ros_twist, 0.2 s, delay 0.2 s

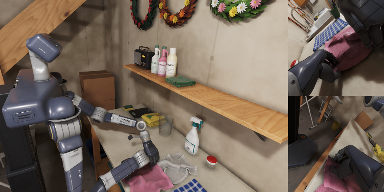R 353 -184 15, 1 1 -100, -9 100 1, 18, tips 15 33 122, 21 65 125, 4 67 125, -12 62 122, -28 64 109. L 519 -159 16, 1 -3 -100, -5 100 -3, 25, tips 15 -29 124, 21 -69 125, 4 -69 125, -13 -65 122, -28 -67 109. Base. Camera 59 -837 794, 48 80 -37, 86 -50 3

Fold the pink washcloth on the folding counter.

right_twist: {linear: {x: 0.000, y: 0.000, z: 0.000}, angular: {x: 0.00, y: 0.00, z: 0.00}}
right_gripper: {position: 0.029}
right_thumb: {thumb_x: 0.000, thumb_y: -0.011, thumb_z: -0.003}
right_index: {index_x: 0.000, index_y: 0.016, index_z: 0.000}
right_middle: {middle_x: 0.000, middle_y: 0.008, middle_z: 0.001}
right_ring: {ring_x: 0.000, ring_y: 0.031, ring_z: 0.000}
right_little: {little_x: 0.000, little_y: 0.031, little_z: 0.000}
left_twist: {linear: {x: 0.000, y: 0.000, z: 0.000}, angular: {x: 0.00, y: 0.00, z: 0.00}}
left_gripper: {position: 0.029}
left_thumb: {thumb_x: 0.000, thumb_y: 0.006, thumb_z: 0.005}
left_index: {index_x: 0.000, index_y: 0.000, index_z: 0.000}
left_middle: {middle_x: 0.000, middle_y: 0.002, middle_z: 0.008}
left_ring: {ring_x: 0.000, ring_y: -0.018, ring_z: 0.000}
left_little: {little_x: 0.000, little_y: -0.023, little_z: 0.000}
cmd_vel: {linear: {x: 0.000, y: 0.000}, angular: {z: 0.00}}
